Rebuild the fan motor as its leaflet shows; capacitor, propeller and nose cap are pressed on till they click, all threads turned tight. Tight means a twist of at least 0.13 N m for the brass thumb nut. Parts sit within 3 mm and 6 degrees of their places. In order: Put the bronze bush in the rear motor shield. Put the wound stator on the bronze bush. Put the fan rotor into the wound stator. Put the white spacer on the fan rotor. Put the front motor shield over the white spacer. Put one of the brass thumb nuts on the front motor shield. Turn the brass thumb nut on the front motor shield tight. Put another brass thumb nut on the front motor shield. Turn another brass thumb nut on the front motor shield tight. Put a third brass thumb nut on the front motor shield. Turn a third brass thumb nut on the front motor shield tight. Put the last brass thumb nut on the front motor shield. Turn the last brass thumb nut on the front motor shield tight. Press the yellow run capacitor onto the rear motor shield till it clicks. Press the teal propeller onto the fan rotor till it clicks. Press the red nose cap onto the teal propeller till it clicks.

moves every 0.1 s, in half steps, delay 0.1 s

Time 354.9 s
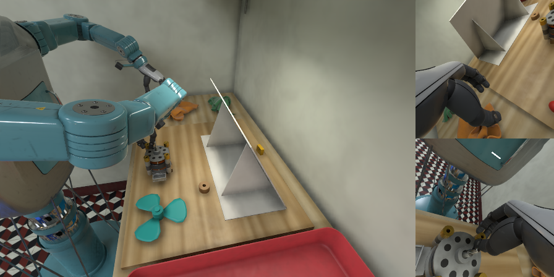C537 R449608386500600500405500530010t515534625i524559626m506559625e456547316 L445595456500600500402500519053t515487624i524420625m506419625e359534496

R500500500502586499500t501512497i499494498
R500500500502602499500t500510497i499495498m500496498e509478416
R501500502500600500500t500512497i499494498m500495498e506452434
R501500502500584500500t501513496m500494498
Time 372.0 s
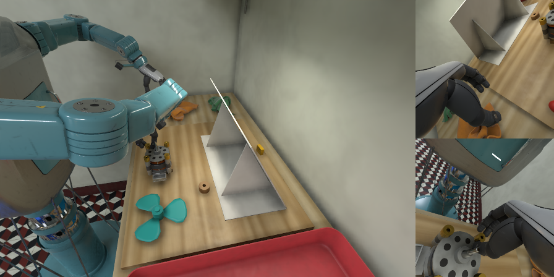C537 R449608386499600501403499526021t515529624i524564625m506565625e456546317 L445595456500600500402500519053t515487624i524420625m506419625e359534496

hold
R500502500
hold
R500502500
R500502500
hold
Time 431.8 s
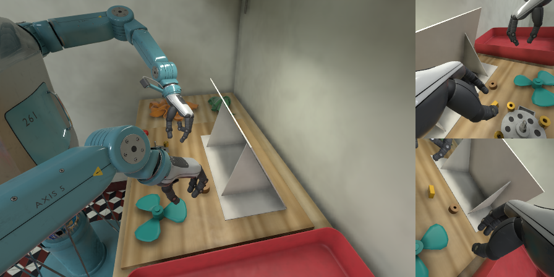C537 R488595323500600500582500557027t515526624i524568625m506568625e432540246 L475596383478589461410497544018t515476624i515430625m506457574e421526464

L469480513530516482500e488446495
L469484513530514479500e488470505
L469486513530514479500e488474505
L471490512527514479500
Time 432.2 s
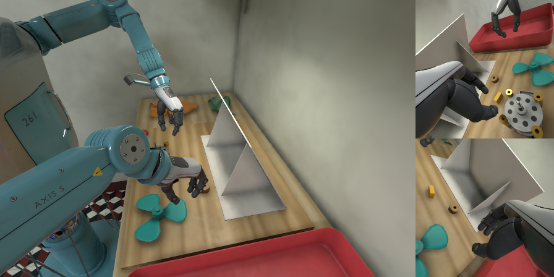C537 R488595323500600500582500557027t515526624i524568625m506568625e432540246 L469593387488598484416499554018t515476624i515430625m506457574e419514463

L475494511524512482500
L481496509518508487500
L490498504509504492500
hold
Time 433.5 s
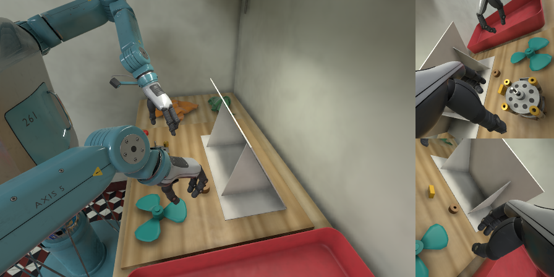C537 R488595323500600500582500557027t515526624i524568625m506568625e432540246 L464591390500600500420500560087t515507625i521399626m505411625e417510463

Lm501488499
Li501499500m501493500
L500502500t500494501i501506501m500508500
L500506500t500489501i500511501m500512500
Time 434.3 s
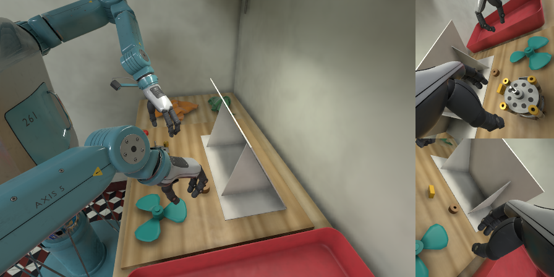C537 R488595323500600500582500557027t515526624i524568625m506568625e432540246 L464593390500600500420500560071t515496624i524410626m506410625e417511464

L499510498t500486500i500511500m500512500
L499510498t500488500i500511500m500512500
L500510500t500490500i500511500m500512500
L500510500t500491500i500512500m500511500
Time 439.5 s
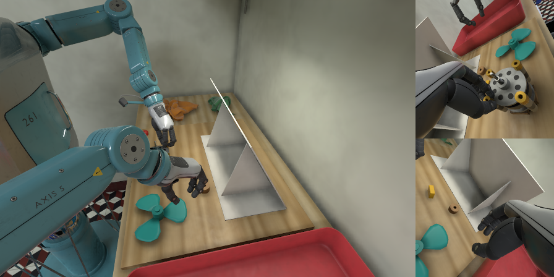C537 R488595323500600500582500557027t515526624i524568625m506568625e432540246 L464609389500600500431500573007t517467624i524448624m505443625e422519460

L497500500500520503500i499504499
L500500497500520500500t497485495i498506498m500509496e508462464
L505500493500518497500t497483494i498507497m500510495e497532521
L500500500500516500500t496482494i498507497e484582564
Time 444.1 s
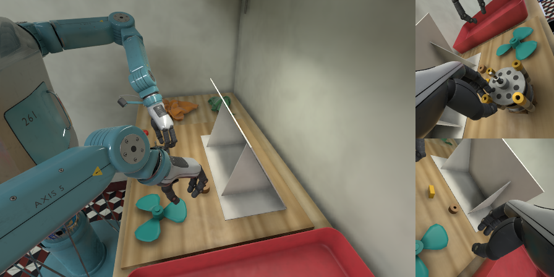C537 R488595323500600500582500557027t515526624i524568625m506568625e432540246 L464609389499600501422499563022t516472624i523435625m506434625e419533467

L504498499499424498500
L503500500502462499500
hold
hold
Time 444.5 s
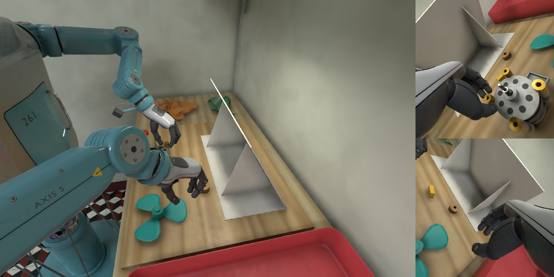C537 R488595323499600500582500557027t515526624i524568625m506568625e432540246 L465608390500600499401500515022t516472624i524435625m506435625e421542463

hold
Lt500495500i500504500m500505500
hold
Li500504500m500505500
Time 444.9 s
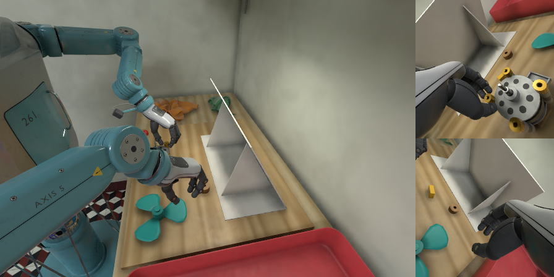C537 R488595323500600500582500557027t515526624i524568625m506568625e432540246 L465609390500600500401500514018t516470624i524437625m506437625e421542462

Lt500495500i500505500m500505500
Li500499500m500505500
Lt499500500i500499500m500505500
Lt500493498i499504499m500503498
Lt501487495i499508498m500505496
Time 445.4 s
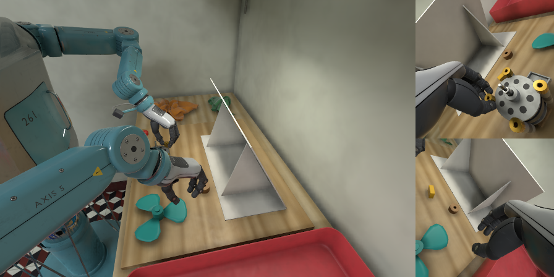C537 R488595323500600500582500557027t515526624i524568625m506568625e432540246 L465608390500600500401500514012t515467625i524438626m506442626e421542462

Lt501490497i499506499m500503497
Lt501490496i499505498m500505497
Lt501488496i499506498m500506498
Li499507498
Li499507498
L499500498500518500500m499506497e497488508
L500500500500550500500
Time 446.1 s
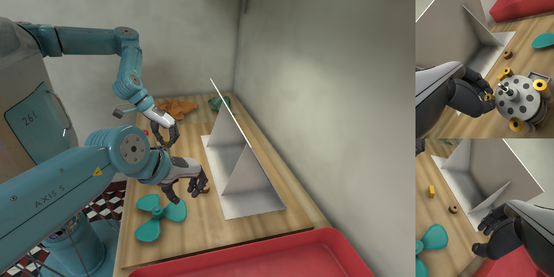C537 R488595323500600500582500557027t515526624i524568625m506568625e432540246 L465609390500600500401500516009t515465624i524440625m507442625e421541463

L500500500500554500500
L500498500499530498500
Lt500487496
Lt499485495i498508497
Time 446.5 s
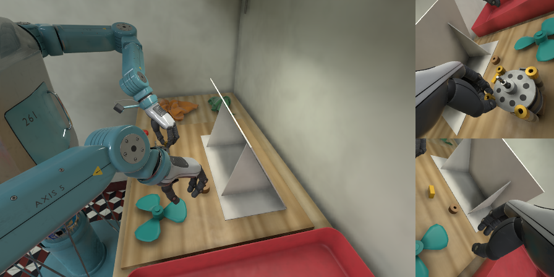C537 R488595323500600500582500557027t515526624i524568625m506568625e432540246 L465609390500600500410500543008t517465624i524440625m506443625e419539467

Lt499484494m500506497
L502500499501512502500t499482494i498509497m500507497
L500500500501534502500
L500500500500536500500e497474505
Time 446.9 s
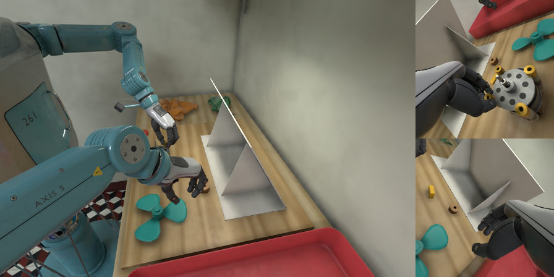C537 R488595323500600500582500557027t515526624i524568625m506568625e432540246 L465609390500600501415500553007t518464624i524440625m506444624e418537467

L499500498498520501500t497483493i499510496
hold
hold
L499500498500500500500
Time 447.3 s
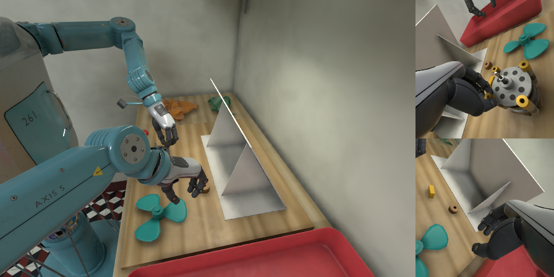C537 R488595323499600500582500557027t515526624i524568625m506568625e432540246 L465609390500600500420500560007t519464624i525440625m506444624e418535468

Lt495484494
hold
L499500498500512500500
L499500498500534500500
L499500498500538500500t494484494m500505498
L502498499
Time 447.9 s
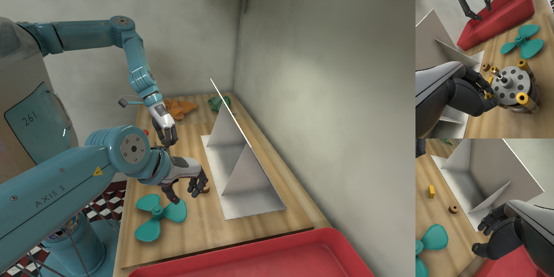C537 R488595323500600500582500557027t515526624i524568625m506568625e432540246 L465609390500600500430500571007t520464624i525439625m505445624e419532467

Lt492484494
hold
hold
L499500498500524500500t491484494m501504498
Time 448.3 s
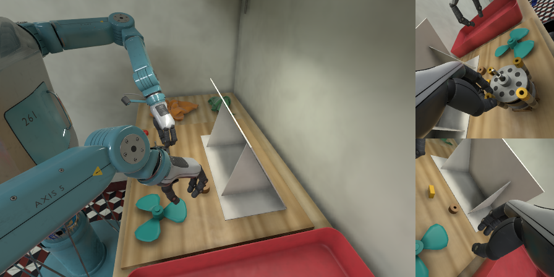C537 R488595323500600500582500557027t515526624i524568625m506568625e432540246 L465609390500600500433500574007t520464624i525439625m505445624e419531467

L499500498500542500500
L499498498500532500500
Li497512496m500501499
hold
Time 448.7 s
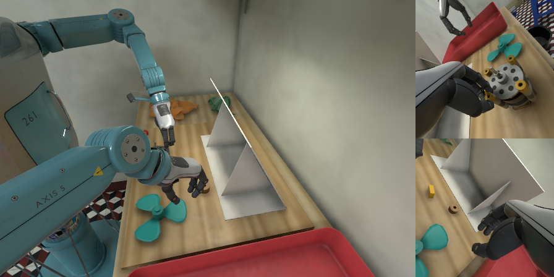C537 R488595323499600500582500557027t515526624i524568625m506568625e432540246 L465609390500600500449500586005t511463623i525439625m506447624e420528466

L497500500t505487496i497513496m500504498
Lt505491497i499510497m500504498
Lt502497499i500503499m500501500
Lt499500500i500499500m500499501
L497502500500498503500t500501500i500498500m500498501
L497502500498496501500t500501500i500498500m500497500
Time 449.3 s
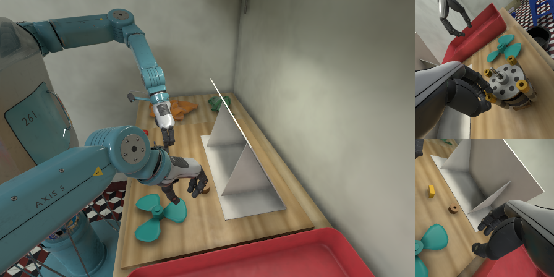C537 R488595323499600500582500557027t515526624i524568625m506568625e432540246 L465608390500600500449500586003t507461623i524439625m506448623e420528466

L497500500500496500500t500502500i500498500m500496500
L496500498501494502500t502507500i500494499m500490500
L496500498501480502500t505511501i500493500m500486501
L496502498501466502500t507511501i500496500m500486501
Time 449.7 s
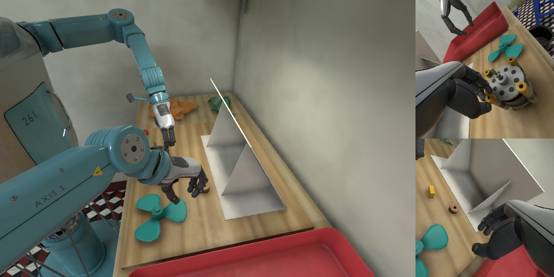C537 R488595323500600500582500557027t515526624i524568625m506568625e432540246 L465609390500600500445500584013t508466623i524435625m506441623e420528466

L499500498500458500500t507507502i500500501m500493502
L499500498500458500500t504502501m500499501
L500500500499474498500
Lt500499500
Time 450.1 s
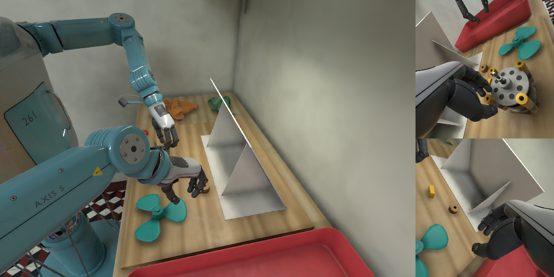C537 R488595323500600500582500557027t515526624i524568625m506568625e432540246 L464609389499600500424500565027t515474624i524433626m506432625e419532467

L500500500500498500500
hold
hold
Lt500497500i500504500m500502501
Lt500495500i500507500m500504501
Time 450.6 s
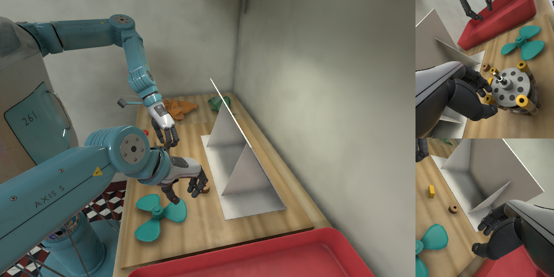C537 R488595323500600500582500557027t515526624i524568625m506568625e432540246 L465609389500600500423500564026t515473624i524433626m506433625e419533467

Lt500495500m500505500
Lt500495500i499507500m500506500
Lt500496500i499507500m500506500
Lt500495500i500507500m500505500
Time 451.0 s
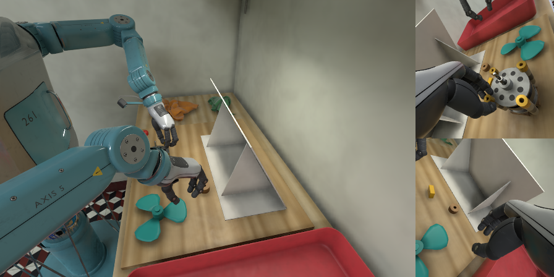C537 R488595323500600500582500557027t515526624i524568625m506568625e432540246 L464609389500600500423500564014t515468625i524441626m506438626e419533467

Lt500501500i500502499m500506500
Lt500494498i499505498m500503498
L501502502t501485495i498509496m500506496
Lt502476491i497513495m500509494
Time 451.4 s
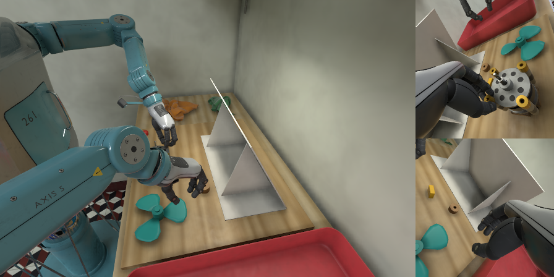C537 R488595323500600500582500557027t515526624i524568625m506568625e432540246 L465609389500600500423500564011t515468625i524443626m506441626e419533467

Lt502479493i497512496m500509496
Lt502478492i497512496m499510496
Lt502477491i497512495m499511495
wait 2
L501500502502522499500e505474493
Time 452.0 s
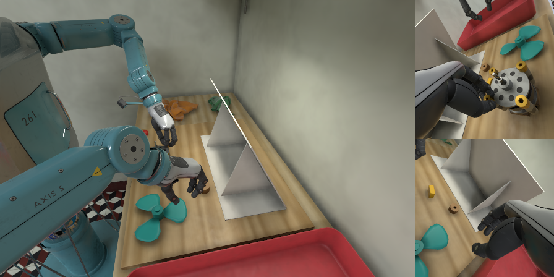C537 R488595323500600500582500557027t515526624i524568625m506568625e432540246 L464609389499600500423500564007t516466624i524445625m506442625e419533467

L498500501500542500500
L498500501500550500500e513442473
L500500500500538500500
L502498499
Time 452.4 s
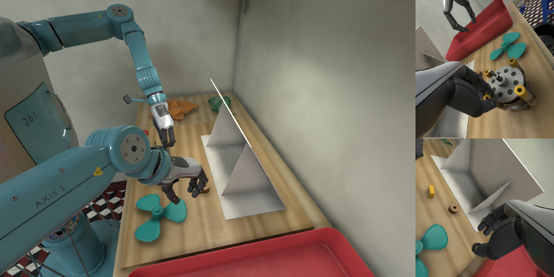C537 R488595323500600500582500557027t515526624i524568625m506568625e432540246 L464609390500600500444500583007t519465624i524445626m506442625e420525464

L500498500500504500500t497479491
hold
hold
L500500500500512500500e500510503
L501500502500528500500e495538515
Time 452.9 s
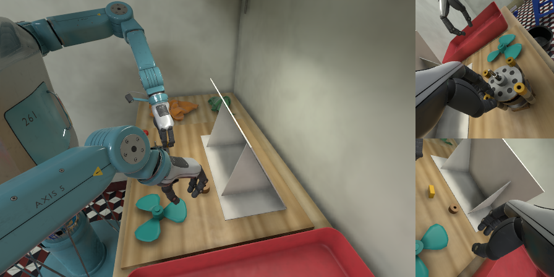C537 R488595323499600500582500557027t515526624i524568625m506568625e432540246 L464609390500600500447500585007t519465624i524444626m506442625e421523463

L500498500500528500500t496479492
L500498500500516500500
hold
hold
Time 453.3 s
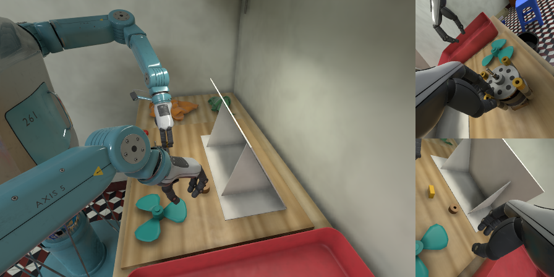C537 R488595323499600500582500557027t515526624i524568625m506568625e432540246 L465609390500600500461500592007t519465624i524444626m506443625e420529465

Lt495479492i497513495m500509496
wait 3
L497498500
hold
hold
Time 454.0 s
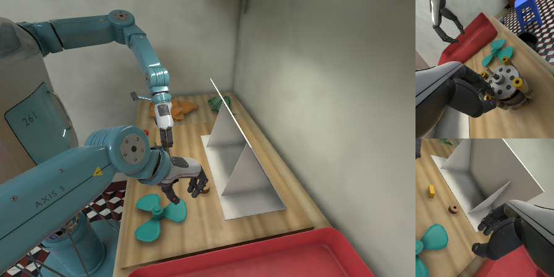C537 R488595323500600500582500557027t515526624i524568625m506568625e432540246 L465609390500600500461500592007t517465624i525444626m506443625e420529465

L500498500500516500500
L500498500500530500500
L498498501500522500500
hold
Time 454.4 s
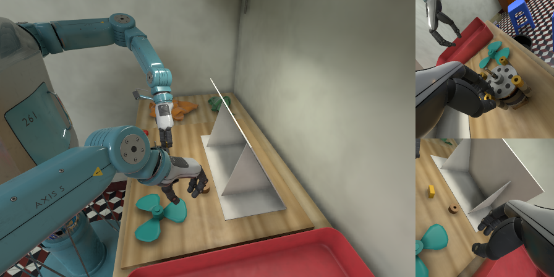C537 R488595323499600500582500557027t515526624i524568625m506568625e432540246 L465609390500600500471500596007t517465624i525443626m506443625e420533466

L497498500501502502500
Lt495479491i496515494
hold
Ri500501500
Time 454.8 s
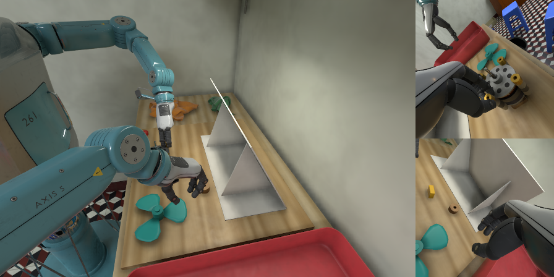C537 R488595323499600500582500557027t515526624i524568625m506568625e432540246 L465609390500600500474500597007t517465624i525443626m506443625e420534466

Rt500496501i499506501m500496498
Rt500484502i497518502m499483486
Rt500471501i497528501m499476469
Rt500467498i494529498m500481458
Rt500475497i494521496m501492464
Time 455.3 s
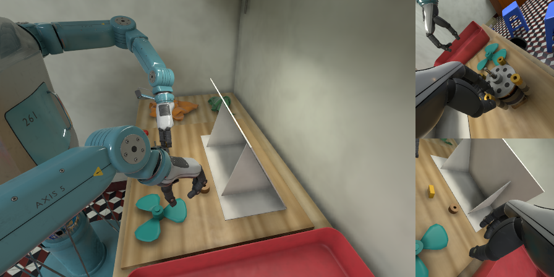C537 R488595323499600500582500557041t515512626i522584628m505552611e432540246 L465609390500600500474500597007t517465624i525443626m506443625e420534466

Ri495511497m501498482
Rm500499494
Rm500500497
hold
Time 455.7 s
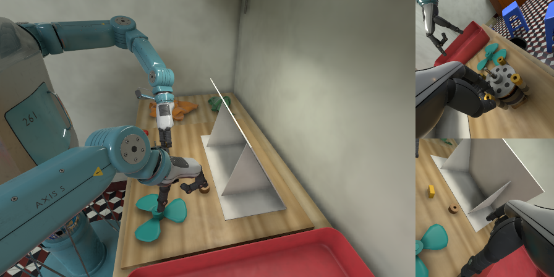C537 R488595323499600500582500557072t515488623i516606624m506543577e432540246 L465609390500600500474500597007t517465624i525443626m506443625e420534466

R498502504500498500500t500508501i499496501 Lt496487495i497510496m500505497
R499506520501490502500t500514502i499491502 Lt499497499i499502499m500501499
R496512538503482503500t500516501i499489501 Lt500501500i500499500m500499500
R494520553505474503500t500513500i500487500 Lt500501500i500499500m500498500
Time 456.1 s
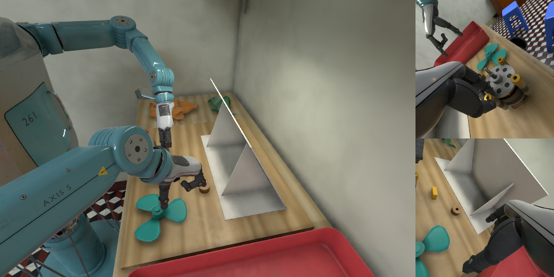C537 R488596326499600501579501561060t515497624i515599625m506544575e433540247 L465609390500600500474500597009t517466624i525442626m506443625e420534466

R494524563505468503500t500511500i500489500 Lt500502500i500498500m500497500
R494526569505466506500t500506500i500488500 L499500498500498500500t500502500i500498500m500497500
R494524572505466506500t500506500i500494500 L500500500500494500500t499507500i500492499m500493500
R494524569505466506500i500495500 L500500500i499493499m500492500
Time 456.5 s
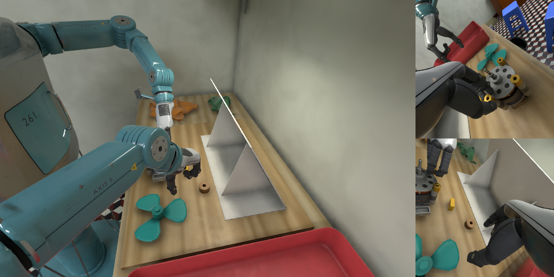C537 R486601340494600503563501578040t515509624i515584625m506544575e440544254 L465608390500600500473500596014t517468624i525439626m506439625e420533466

R494524569505468506500t500504500 Lt499504500i499495499m501495500
R495526571505468506500t500499500i500499500e534514558 Lt499500500
R495524571505466506500t500501500i500497500
R494524569502466506500t501509499i501489499m500500497 Lm500501500
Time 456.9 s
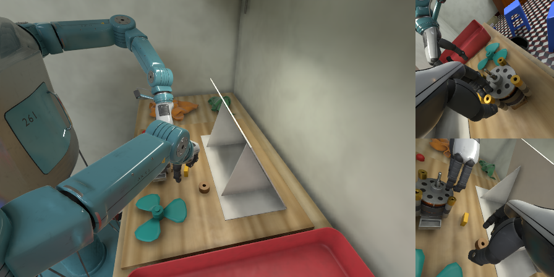C537 R485607355489599505542500591036t515512624i515582625m506544575e447548266 L465608390500600500472500596025t516473624i524433625m507433625e420533466

R494524569502466506500t500501500i500499500m500500499 Li500501500
R494526569502466506500
R496524565502470506500m500500502
R495518552501476504500m500500501
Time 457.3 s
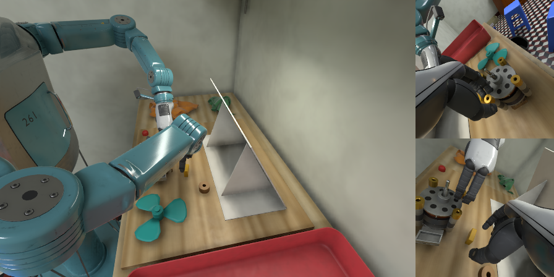C537 R483612370483598503518500598032t515514624i515579625m506544573e453553282 L465608390500600500472499596023t515472624i524434625m507434625e420533466

R496512535500484503500i500501500
R499506517501492502500
hold
hold
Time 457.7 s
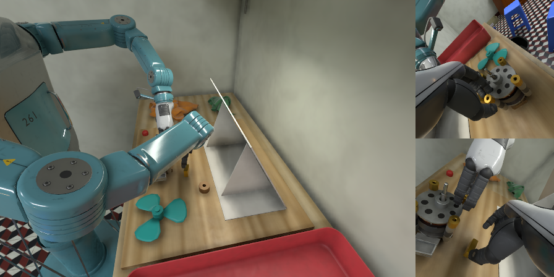C537 R483614376480598502507500600034t515513624i515580625m506544574e454556292 L465608390500600500472500596023t515472624i524434625m507434625e420533466

hold
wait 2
L500502500
hold
hold
